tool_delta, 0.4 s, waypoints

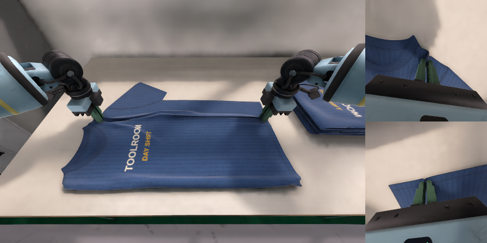R 311 413 346, 0 100 1, -1 1 -100, 6. L -315 413 342, 0 100 -1, -1 1 100, 6. Base. Head 0 52. Camera 1228, 0 79 62, 100 0 0

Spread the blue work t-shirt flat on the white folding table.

R500509485499500500495 L501492485501500500501 B500500500
